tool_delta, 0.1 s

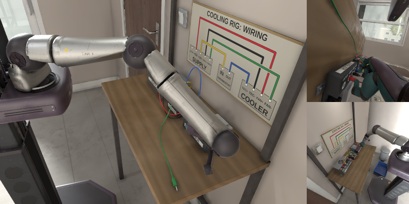R 187 586 649, 44 54 72, -86 1 51, 12, tips 18 28 106, 18 66 108, 6 43 74, -10 40 66, -21 39 60. Base. Camera 660, 0 58 81, 100 0 0

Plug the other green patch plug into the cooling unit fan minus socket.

R513501474496519489501t500500500i500500500m500500500r500500500l500500500 B500500500
